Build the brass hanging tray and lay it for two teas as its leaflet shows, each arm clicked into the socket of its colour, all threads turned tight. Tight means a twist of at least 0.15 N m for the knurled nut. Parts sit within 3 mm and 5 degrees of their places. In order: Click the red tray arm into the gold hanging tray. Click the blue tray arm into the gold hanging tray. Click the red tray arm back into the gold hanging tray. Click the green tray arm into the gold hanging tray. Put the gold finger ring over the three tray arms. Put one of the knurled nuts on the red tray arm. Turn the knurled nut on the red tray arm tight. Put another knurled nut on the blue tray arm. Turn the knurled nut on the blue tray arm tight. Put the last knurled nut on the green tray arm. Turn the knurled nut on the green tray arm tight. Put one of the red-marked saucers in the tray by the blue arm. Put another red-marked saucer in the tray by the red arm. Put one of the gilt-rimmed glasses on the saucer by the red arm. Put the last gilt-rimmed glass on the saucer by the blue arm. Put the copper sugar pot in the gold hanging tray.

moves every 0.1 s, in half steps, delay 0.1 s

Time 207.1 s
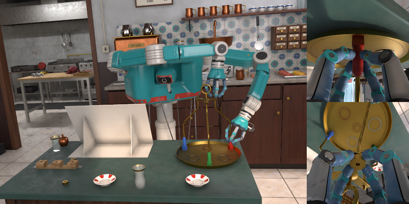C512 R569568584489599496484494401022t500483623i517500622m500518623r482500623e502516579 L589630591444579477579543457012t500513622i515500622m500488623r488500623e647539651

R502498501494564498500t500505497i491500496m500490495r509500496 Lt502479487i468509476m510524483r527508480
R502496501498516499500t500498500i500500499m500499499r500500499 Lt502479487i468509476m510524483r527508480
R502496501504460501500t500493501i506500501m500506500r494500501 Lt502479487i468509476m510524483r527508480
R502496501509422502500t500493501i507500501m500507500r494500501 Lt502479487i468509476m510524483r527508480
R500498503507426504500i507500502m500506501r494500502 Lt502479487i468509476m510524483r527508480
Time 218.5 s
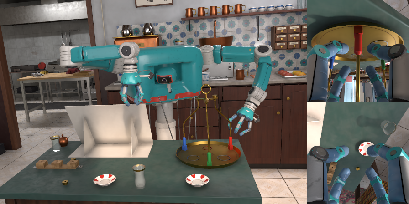C512 R471563545497600499448498415041t500473623i527500623m500528623r472500623e406512573 L596619595444579477579544457042t500528623i528500623m500473623r472500623e651531659

R401546526501512498500
R403548533500510500500
R407550539500510500500
R411550542500510500500
R414552545500510500500
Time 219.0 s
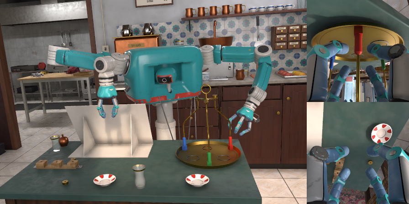C512 R445576552498600500440499420041t500473623i527500623m500528623r472500623e387510592 L596619595444579477579544457042t500528623i528500623m500473623r472500623e651531659

R414554548500510500500
R417556550498510499500
R419558552498508499500
R422558554500508500500
R425560554500508500500
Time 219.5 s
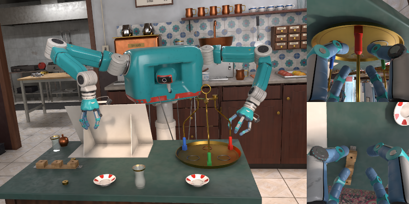C512 R423592565499600500433499426041t500473623i527500623m500528623r472500623e379503611 L596619595444579477579543457042t500528623i528500623m500473623r472500623e651531659

R425564554500508500500
R428566554500508500500
R430570554500508500500
R435574552500508500500
R440578549500506500500
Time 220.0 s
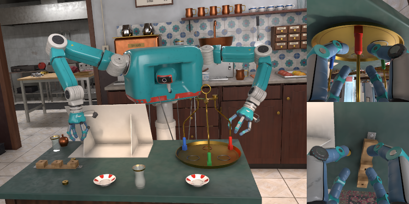C512 R403610579499600500427499431041t500473623i527500623m500528623r472500623e379500617 L596619595444579477579543457042t500528623i528500623m500473623r472500623e651531659

R453572539500504500500
R468562528500504500500
R481548516500504500500
R491534508
R496518505
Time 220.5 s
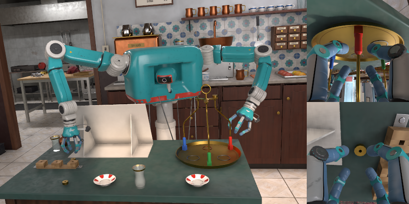C512 R392628588500600500424500435041t500473623i527500623m500528623r472500623e378507611 L596619595444579477579543457042t500528623i528500623m500473623r472500623e651531659

R499504502
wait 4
R500498500 L500498500
hold
hold
R498506496 L500498500
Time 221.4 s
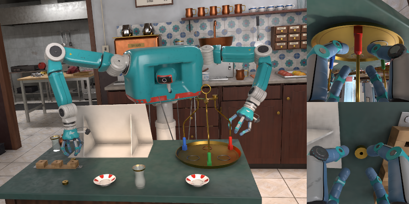C512 R392631588499600500424500435041t500473623i527500623m500528623r472500623e377510610 L596619595444579477579543457042t500528623i528500623m500473623r472500623e651531659

R497516492498502499500
R497522492
R497524495
R498520499
R500516500t500504500i497500500m500496500r504500500
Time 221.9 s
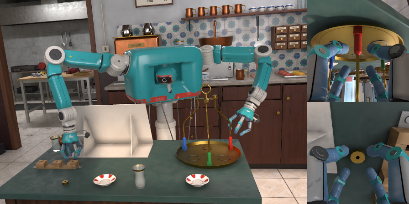C512 R391635586500600500423500436041t500473623i527500623m500528623r472500623e377514608 L596619595444579477579543457042t500528623i528500623m500473623r472500623e651531659

R499512502m500495500
R499508502t500504500i496500500r504500500
Rt500504500i496500500m500495500r504500500
Rt500504500m500495500r504500500
R500498500t500504500i496500500m500495500r504500500
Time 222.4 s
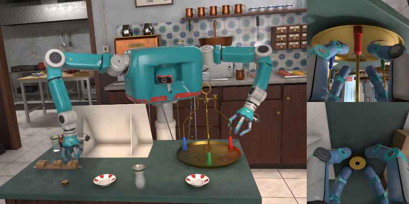C512 R391639586500600500423500436032t500477623i523500623m500523623r476500623e377517606 L596619595444579477579543457042t500528623i528500623m500473623r472500623e651531659

Rt500504500i496500500m500495500r504500500
Rt500504500m500495500r504500500
Rt500504500i496500500m500495500r505500500
Rt500499500i496500501m500499500r505500500
Rt500499500r505500500
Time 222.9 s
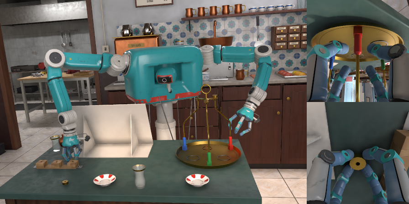C512 R391639586500600500423500436021t500482623i519500623m500517624r482500623e377517606 L596619595444579477579543457042t500528623i528500623m500473623r472500623e651531659

R500492500t500503499i498500499m500495498r502500499
R500484500t500508497i492500495m500489495r509500495
R500474500t500512495i486500492m500483492r514500492
R499466502t500512494i484500491m500481490r516500491
R500458503
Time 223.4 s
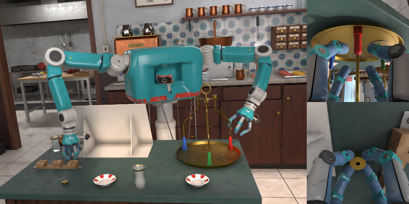C512 R391636586500600500423500436019t500484623i517500623m500516623r484500623e377514607 L596619595444579477579543457042t500528623i528500623m500473623r472500623e651531659

R502458501i485500493
R500474500i486500493
hold
hold
hold
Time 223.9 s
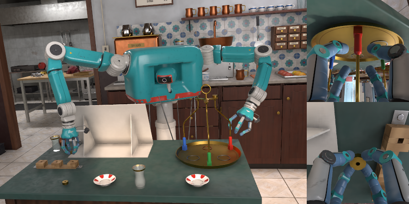C512 R391629586500600500423500436018t500484623i516500622m500515623r485500622e378508611 L596619595444579477579543457042t500528623i528500623m500473623r472500623e651531659

hold
R511486483 L506478508
R527472465 L513458519
R552458455500496500500 L508450549
R573450455500492500500 L493456579
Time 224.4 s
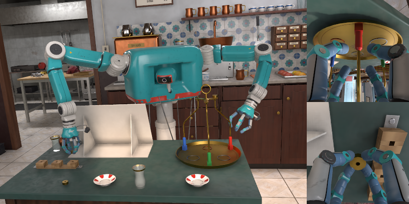C512 R394626582500600500423500436018t500484623i516500622m500515623r485500622e378508611 L598615596444579476579543457042t500528623i528500623m500473623r472500623e653528661

R586446461500490500500 L479466592499504502500
R591448467500486500500 L465476594499508502500
R593450471500484500500 L449490585500508500500
R596452474500482500500t500512494r514500493 L433502566500510500500
R598456478500480500500 L420516526502510501500
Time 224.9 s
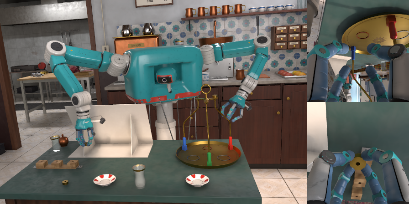C512 R416613573500600500431499428018t500484623i516500622m500515623r485500622e379508608 L591608618443579478577543453042t500528623i528500623m500473623r472500623e655518675

R599458482501478498500e517524452 L414528487502512501500e470516393
R601460486501478498500 L416532460500512500500e463538389
R603462490500478500500 L421530445500512500500
R603464499500478500500 L423528439500510500500
R604462502500478500500 L423524437500510500500
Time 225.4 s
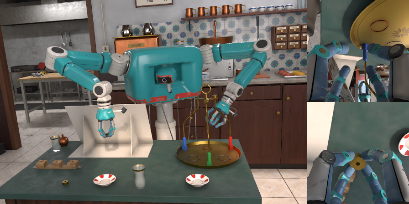C512 R443602569499600500447500415018t500484623i516500622m500515623r485500622e384515594 L569615615440579484572544445042t500528623i528500623m500472623r472500623e648524651

R603462506501478498500 L419518441500510500500e440532420
R603462509501478498500i487501494 L417512450499510502500e435526426
R600460515500478500500 L423506463497508500500e439520440
R601458518500478500500 L434500478498504499500
R599456519500478500500 L452492491500502500500
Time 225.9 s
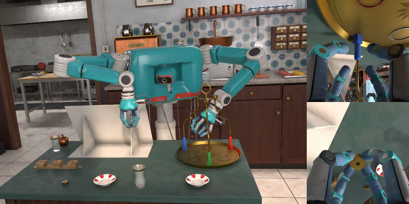C512 R470593570499600500465500406018t500484623i517500622m500515623r485500622e400522576 L547620601439578490566544439042t500528623i528500623m500472623r472500623e632532630

R597456522500478500500e594498446 L467490501500502500500e489502488
R597452525500480500500 L483490504e491498492
R596450527500482500500
R596448527501484498500
R593448527501484498500
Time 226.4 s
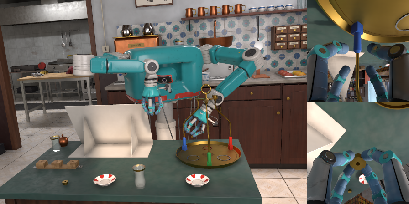C512 R496581576499600500484499401018t500484623i517500622m500515623r485500622e426521562 L539618599439578490565543438042t500528623i528500623m500472623r472500623e627533626

R593446527498488499500
R594448528498492499500
R594448528
R593450527i487501494m500481489r513501493
R595452524
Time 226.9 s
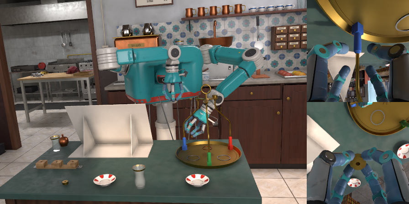C512 R522568583499600499493499400018t500484623i517500622m500515623r485500622e454515559 L540619599439578490565543438042t500528623i528500623m500472623r472500623e627533626

R595456521
R586470513
R570486504t500513493i487501494r513501494
R546502495
R526510491
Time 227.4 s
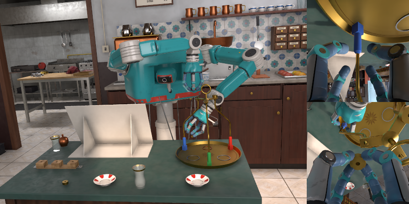C512 R545559587499600499493499400018t500484623i517500622m500515623r485500622e477511565 L540619599439578490565544438042t500528623i528500623m500472623r472500623e627533626

R511508493
hold
hold
Ri488501494r513501493
Ri488501494r513501493
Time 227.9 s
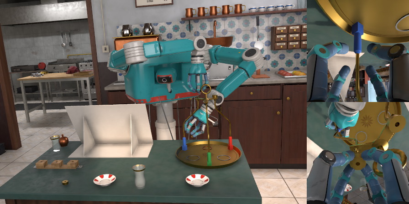C512 R549561586499600499493499400018t500484623i517500622m500515623r485500622e480512565 L540619599439578490565544438042t500528623i528500623m500472623r472500623e627533626

Ri488501494r513501493
Ri488501494r513501494
R499496504i488501494r513501494
Ri488501494r513501494
Ri488501495r513501494
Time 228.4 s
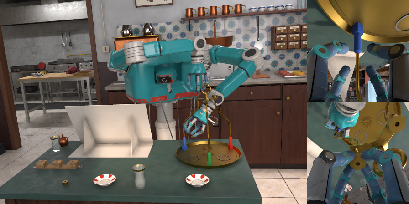C512 R549561586499600499493499400018t500484623i517500622m500515623r485500622e480512565 L540619599439578490565544438042t500528623i528500623m500472623r472500623e627533626

Ri488501495r513501494
Ri488501495r513501494
R499500502i488501494r513501494 L494504500
R499502502i488501494r513501494 L486516498
R496506502i488501494r513501494 L477528499500502497500
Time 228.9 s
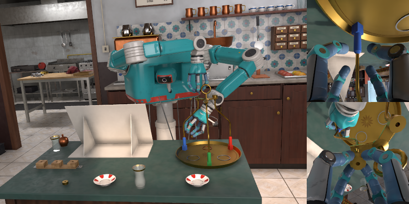C512 R549561586499600499493499400018t500484623i517500623m500515623r485500623e480512565 L539619599439578490565543438042t500528623i528500623m500472623r472500623e627533626

R496508502i488501494r513501493 L476532498
R496508502i488501494r513501493 L476530498
R497506503i488501495r513501494 L479524497
R499506502i488501495r513501494 L483518499t500496500i496500500m500505500r505500500
R499506502i488501495r513501494 L487512500e487512494
